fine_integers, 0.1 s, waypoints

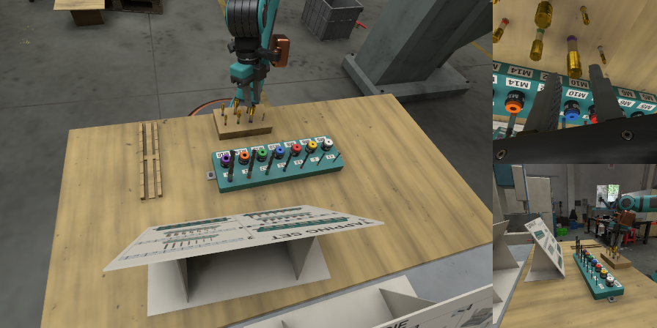R 274 -112 123, 24 9 -97, -34 94 0, 29. Camera 751 -438 627, -46 33 -83, 45 89 11
27399,-11225,12256,-5005,28396,635,2887

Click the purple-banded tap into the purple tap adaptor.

28001,-11059,9411,-4955,28331,639,2887
